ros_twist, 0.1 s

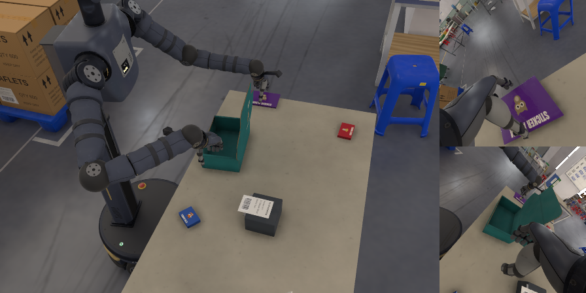R 441 -218 203, 1 0 -100, 25 97 0, 59, tips 15 10 124, 21 84 126, 4 84 125, -12 85 121, -27 87 109. L 608 375 28, -2 -12 -99, -16 -98 12, 96, tips 15 12 123, 24 -106 124, 6 -106 125, -10 -40 66, -22 -39 60. Base. Camera 703 -1204 1264, -15 69 -71, 99 14 -7

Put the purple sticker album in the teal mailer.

right_twist: {linear: {x: 0.000, y: 0.000, z: 0.000}, angular: {x: 0.00, y: 0.00, z: 0.00}}
right_gripper: {position: 0.060}
right_thumb: {thumb_x: 0.000, thumb_y: 0.000, thumb_z: 0.000}
right_index: {index_x: 0.000, index_y: 0.000, index_z: 0.000}
right_middle: {middle_x: 0.000, middle_y: 0.000, middle_z: 0.000}
right_ring: {ring_x: 0.000, ring_y: 0.000, ring_z: 0.000}
right_little: {little_x: 0.000, little_y: 0.000, little_z: 0.000}
left_twist: {linear: {x: -0.005, y: -0.027, z: -0.013}, angular: {x: 0.00, y: 0.00, z: 0.00}}
left_gripper: {position: 0.096}
left_thumb: {thumb_x: 0.000, thumb_y: 0.000, thumb_z: 0.000}
left_index: {index_x: 0.000, index_y: 0.000, index_z: 0.000}
left_middle: {middle_x: 0.000, middle_y: 0.000, middle_z: 0.000}
left_ring: {ring_x: 0.000, ring_y: 0.000, ring_z: 0.000}
left_little: {little_x: 0.000, little_y: 0.000, little_z: 0.000}
cmd_vel: {linear: {x: 0.000, y: 0.000}, angular: {z: 0.00}}
